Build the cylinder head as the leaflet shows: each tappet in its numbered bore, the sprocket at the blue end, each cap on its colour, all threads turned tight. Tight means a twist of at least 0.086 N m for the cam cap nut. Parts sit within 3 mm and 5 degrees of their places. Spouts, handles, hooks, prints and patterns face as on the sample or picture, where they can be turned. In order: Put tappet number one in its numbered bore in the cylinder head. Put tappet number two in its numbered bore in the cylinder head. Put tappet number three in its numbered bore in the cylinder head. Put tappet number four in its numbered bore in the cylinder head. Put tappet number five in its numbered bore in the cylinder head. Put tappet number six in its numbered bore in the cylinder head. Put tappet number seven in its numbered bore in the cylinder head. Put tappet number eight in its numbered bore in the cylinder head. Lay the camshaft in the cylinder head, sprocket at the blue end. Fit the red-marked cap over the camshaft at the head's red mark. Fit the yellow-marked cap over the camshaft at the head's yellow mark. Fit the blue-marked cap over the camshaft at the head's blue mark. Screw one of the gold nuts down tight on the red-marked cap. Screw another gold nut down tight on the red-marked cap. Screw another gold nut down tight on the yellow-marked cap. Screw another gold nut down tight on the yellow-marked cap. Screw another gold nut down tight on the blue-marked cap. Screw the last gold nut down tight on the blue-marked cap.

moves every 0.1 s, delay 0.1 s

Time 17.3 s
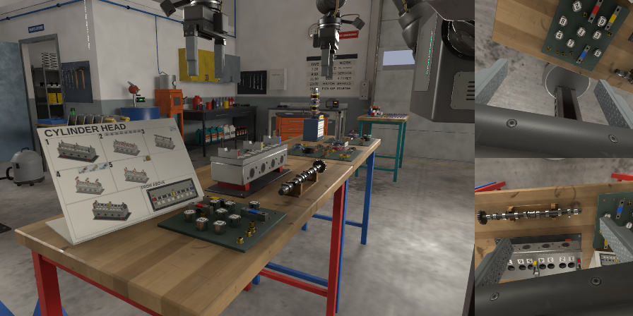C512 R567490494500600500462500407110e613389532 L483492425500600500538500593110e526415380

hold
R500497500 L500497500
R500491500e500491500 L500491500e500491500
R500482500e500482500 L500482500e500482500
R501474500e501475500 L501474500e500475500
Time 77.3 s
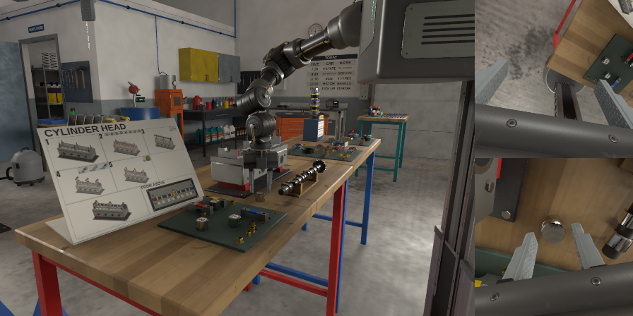C512 R518582493501600500600499502044e538475538 L434472372500600500528500596110e482395332

R501508500
R500504499
hold
hold
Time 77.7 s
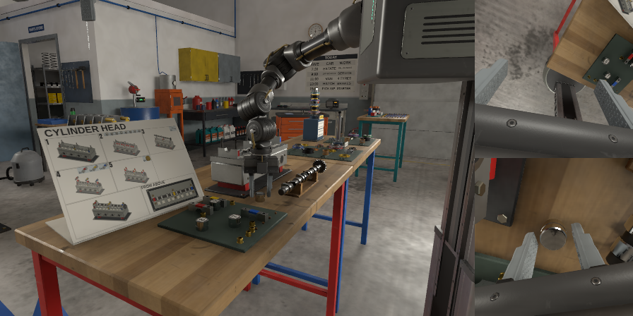C512 R518585493500600500600500503044e538477538 L434472372500600500528500596110e482395332

hold
R500500501500500500460 L500500500500500500460
R500500501500500500460 L500500500500500500460
R500500500500500500460 L500500500500500500460
R500500500500500500469 L500500500500500500460
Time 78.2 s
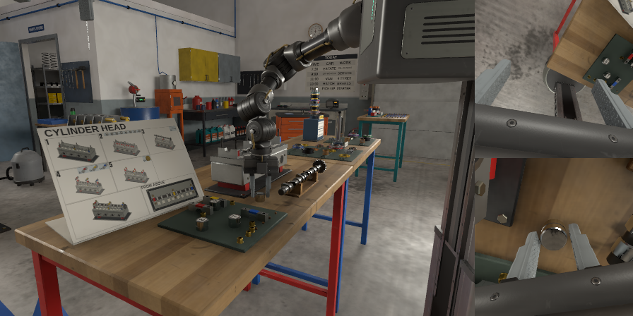C512 R518585493500600500600500503031e538478538 L434472372500600500528500596096e482395332

L500500500500500500466
hold
hold
hold
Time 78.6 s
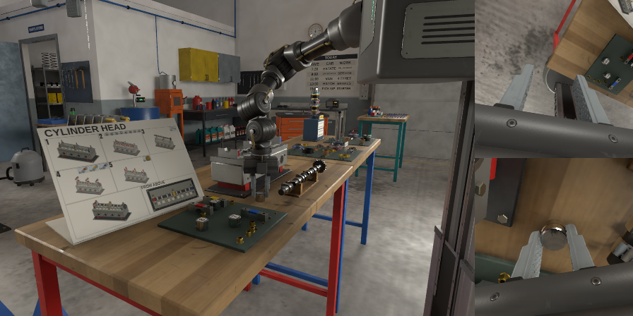C512 R518585493500600500600500503030e538478538 L434472372500600500528500596048e482395332

R501499500 L501501501
R500491499 L505507504503500499500
R499481497e495485501 L510516508506500498500
R497469491497501500500 L516527513510501497500
R495462483494502501500 L520536518514501495500
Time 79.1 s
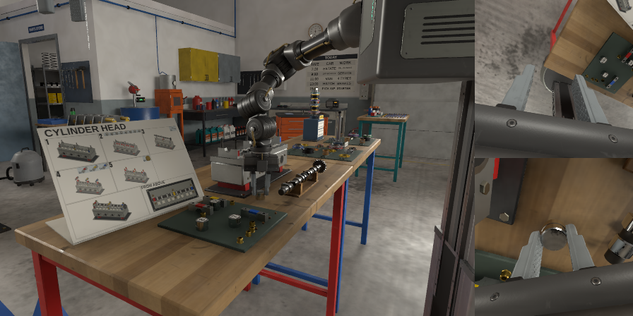C512 R518582493500600500600500503030e538475538 L436474374501600503528497596048e481397329

R493461477487503502500 L525542521519501494500
R492464473481504503500 L528545524522501492500
R492470472477504503500 L530543525524501492500e493550455
R492473471475505504500 L531541526525501491500e496552459
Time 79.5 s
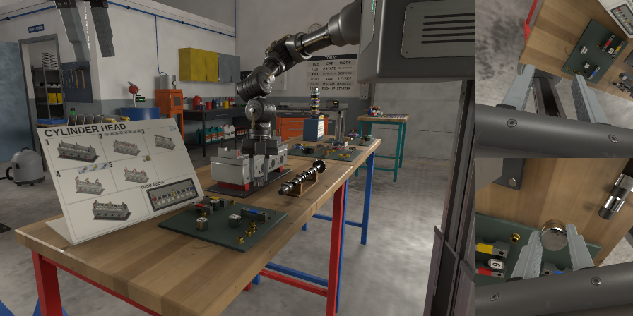C512 R515568485497599485600503499030e541468543 L444489381508597525528474592048e477411315

R491477470474505505500 L532538525526501491500e500554458
R491479470474505505500 L531537522527501491500e502559464
R491481471474505504500 L530534521527501492500e505557468
R490481471474505504500 L530534521527501491500e506557475
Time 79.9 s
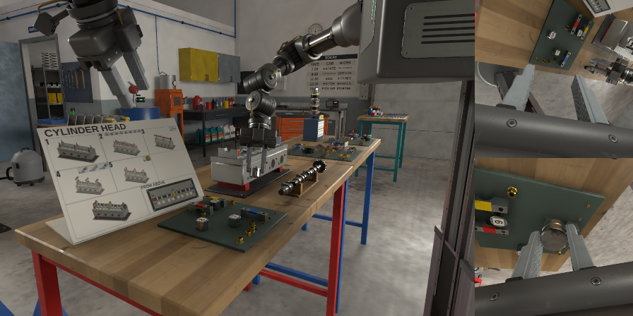C512 R512559474490589455599507491030e552469550 L456504391520582554525443578048e476431301

R490482472474505505500 L530532522527501491500
R491483473474506505500 L531532522527501491500
R491484473474506505500 L532531523526501492500
R490484473475506504500 L533531524526501492500
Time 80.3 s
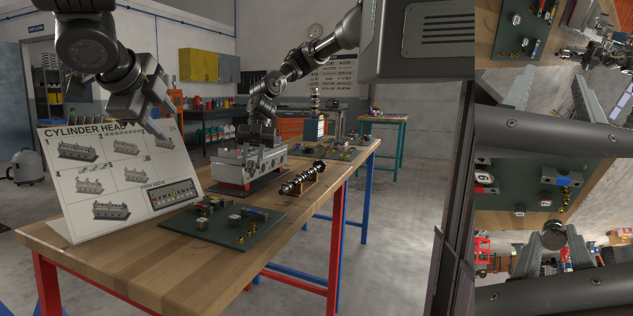C512 R508552463481568429598508482030e560475552 L468517399529556578517417554048e478452293

R490485471475505504500e507525494 L535531527526501492500
R489485470474505505500e505528491 L536532529525501492500
R489485470474505505500 L535530533523501492500
R489485470475505504500 L533526535521501493500
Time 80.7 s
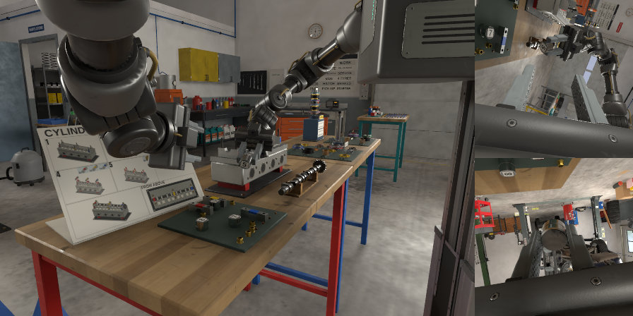C512 R504546452473540412596506473030e564484550 L481529409535525590508403524048e481475295

R489486470477505504500 L528520535516500495500e507549531
R489488472480505504500 L522515531511500497500
R491491476485504503500 L515510525
R493494481489502502500 L510506518
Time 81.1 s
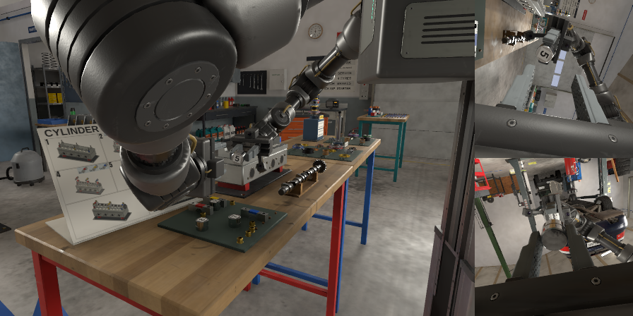C512 R500540441466510407594502466030e564497543 L491537422537502593501400502048e483494306

R496496489494501501500 L505502510
L502501504
R500500500
hold
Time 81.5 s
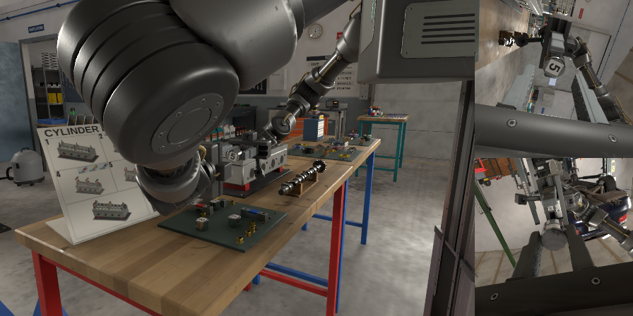C512 R498539436463500407593500463030e563503539 L494539426537500593500400500048e484498310

hold
L504500508
L507500515
L509499520
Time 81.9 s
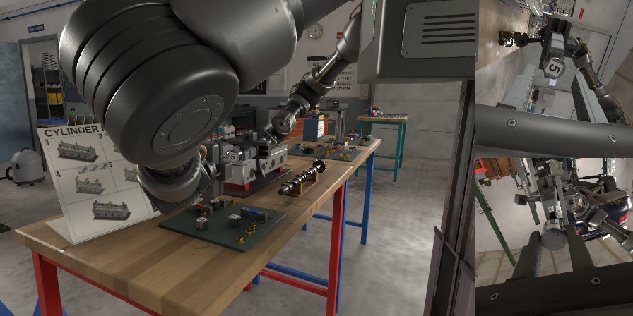C512 R498539436463500407593500463030e563503539 L495539428537500593500400500048e484498311

L507500518
L506499515
L504500510
R500499499 L502499506
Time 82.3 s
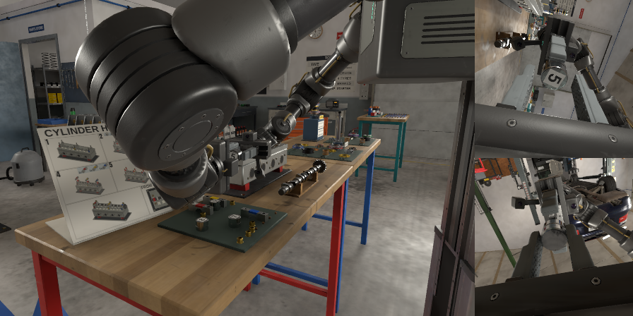C512 R498539436463500407593500463030e563503539 L497539435537500593500400500048e483501316

L501500502
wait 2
L500500500500500500460
L500500500500500500460
L500500500500500500460
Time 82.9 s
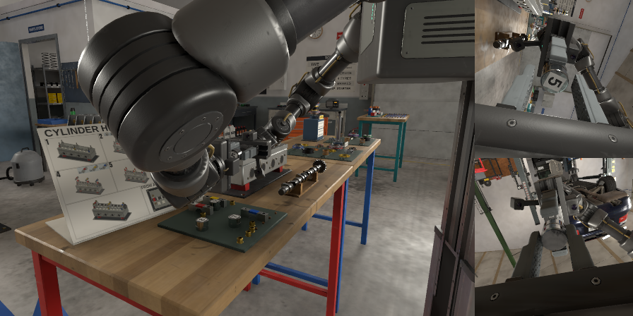C512 R498539436463500407593500463030e563503539 L498539436537500593500400500048e483501317

L500500500500500500466
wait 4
R500500500500500500511
hold
hold
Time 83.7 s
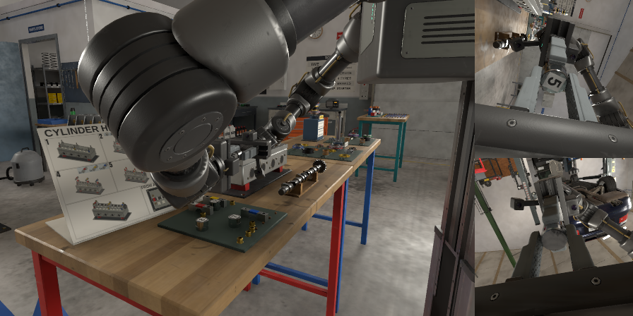C512 R498539436463501407593500463030e563503539 L498538436537500593500400500031e483501317

hold
hold
hold
R502500504 L498500496500499499500
R505500511 L495501490498498498500e500495491
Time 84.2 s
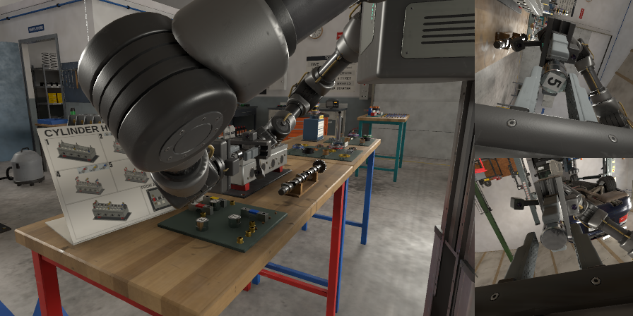C512 R498539436463500407593500463041e563503539 L498539436537500593500400500031e483501317

R507502518502500499500 L493504487494495497500e500492486
R508504520507501496500 L492507488489491495500
R507505520512501494500 L492512490485488493500
R507506518516502492500 L491515492483486492500
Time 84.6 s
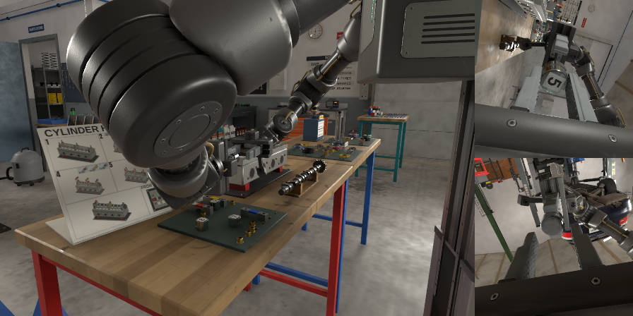C512 R500540441463504407593500463041e566500543 L495540432531506595496400507031e483499312

R507508517518502491500 L491518495481485491500
R506509516519502490500e497471514 L492518497480485491500
R505509515520502490500 L493518498479484491500
R505508515521502490500 L493518498480484491500
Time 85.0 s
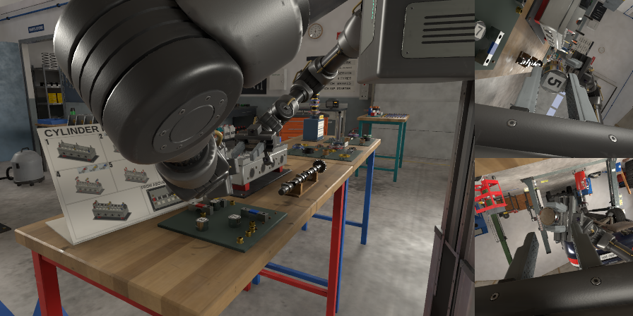C512 R503542448463529412592497460041e568490549 L492547430514527595481406529031e484497308

R505508514521502490500 L494518499480484490500
R505508513520502490500 L495517499480484491500
R504508511517501491500 L498513502482486492500e508519509
R504506509514501492500 L499510502486489494500e530544503
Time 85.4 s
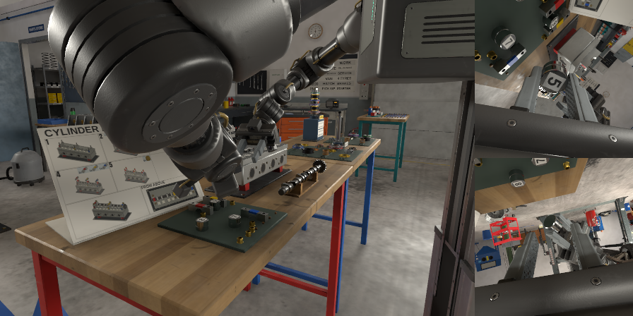C512 R504546453466556424590497457041e564481551 L490553429500550586462420546031e482495310

R503505507511501494500 L499509500489492495500e548563503
R503503505510501495500 L499506498491493496500e555565513
R502504506509501495500 L499506498491493496500e561566528
R502504506509501495500 L497506499491492496500e566564547
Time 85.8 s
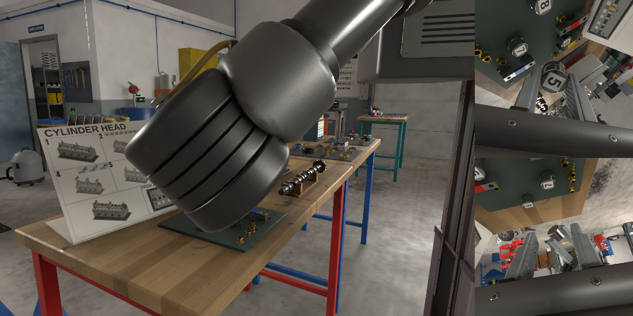C512 R506548457470570435589496454041e559476551 L489557429494564576451431554031e496515313

R503505507509501495500 L496508500490492496500e569558567
R503505507510500495500 L498509499491492496500e565545578
R503504507510500495500 L500507499494495497500e543525558
R502503505508501497500 L501504499497498499500e518509528
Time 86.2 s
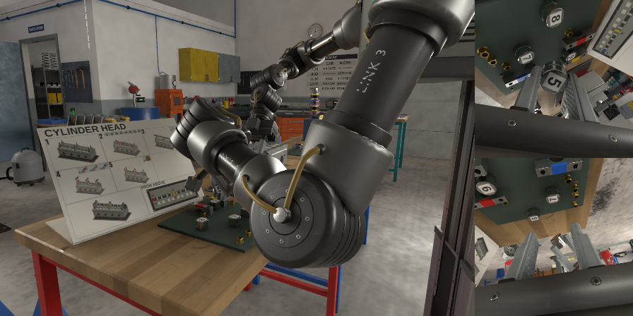C512 R507549459474579445588496453041e553473549 L488560429490573568441441555031e522537334

R501501502
hold
hold
hold
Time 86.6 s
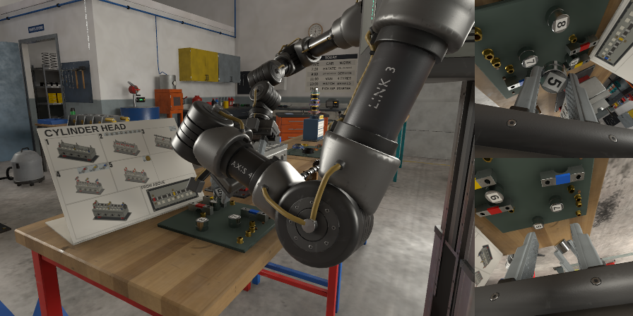C512 R507550460476584451588497452041e550471548 L488561428490575565440443556031e527539341

hold
R500500500500499500500 L500499501500501501500
R501501500501498499500 L500499500499505504500e494497494
R501501502503496499500 L500499500499511509500e488494485
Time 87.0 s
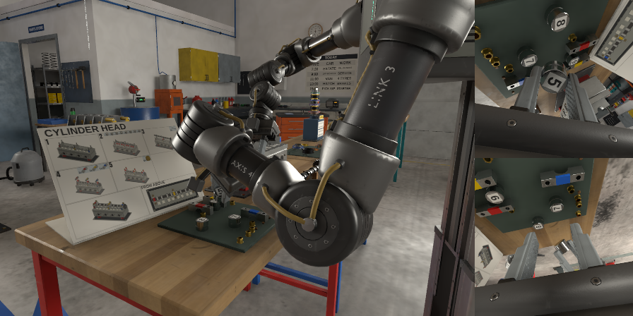C512 R507550461476584450588497452041e550471548 L489561428490575565440443556031e526539341

R502502504505495500500 L500500499498518516500e479490475
R502502504505494500500 L500501500497524522500e474487471
R502502504505493500500 L500502500496530526500
R501502504505493500500 L500503500495533528500
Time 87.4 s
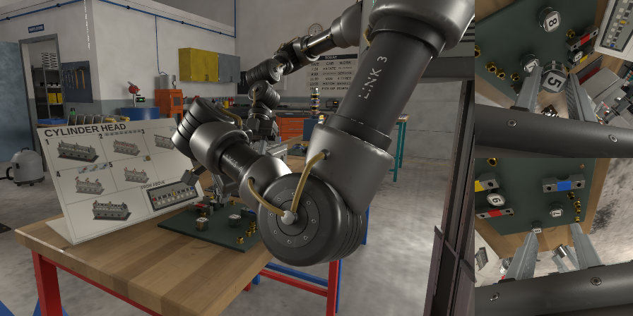C512 R508551462480586453590498457041e548470547 L489561429489575565465436568031e519536333

R502503504506493499500 L500504500493535529500
R502503504506493499500 L501505500491536529500
R502502504507492499500 L500506500489536528500e473484501
R502503504507492500500 L500508499487537526500e465478502
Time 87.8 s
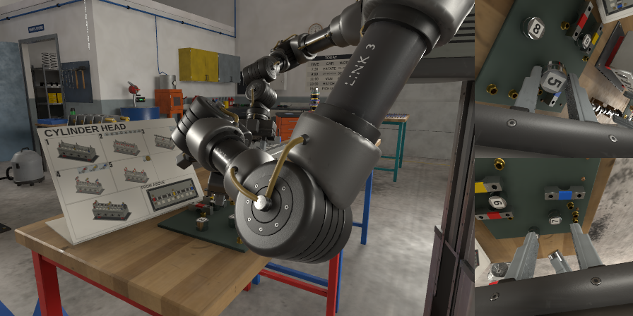C512 R508552463485589458594500466041e544468545 L489562429490577563523440577031e513532330

R502503503507491500500 L500509499485538525500e456470506
R502503504507491500500 L501510498484539523500e456468512
R502503505508491499500 L501510499483540521500e452461518
R502503504508491499500 L501510499482541519500e452456526
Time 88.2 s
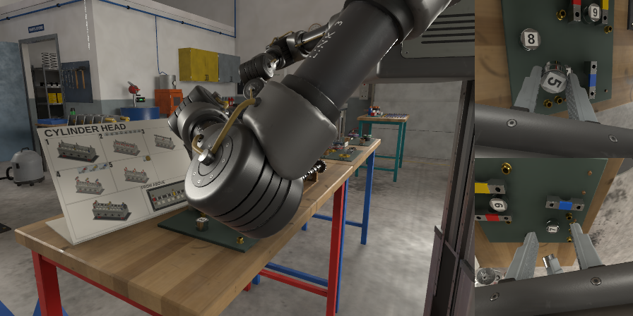C512 R509553465489593465597503477041e539466542 L489566428492585553574470560031e499523332

R502503504508491499500 L500510498482542518500e455453531
R502503504507491500500 L501511497482542515500e463454535
R502503504507491500500 L502510497483543513500e468453539
R501503504507491500500 L501510497483544511500e476457542
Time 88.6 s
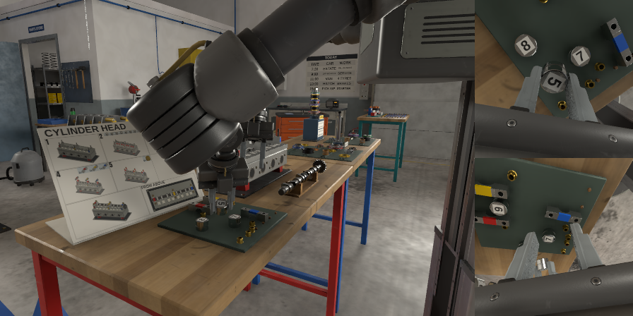C512 R510554467494596473599503490041e534464538 L489570428495593535599501514031e482506343

R501503504507492499500 L501510497484546509500e483461545
R501503503506493499500 L501509498485545506500e491470542
R502503503506493499500 L501508498486546505500e496477538
R501503503506493500500 L501508498488546504500e501485533
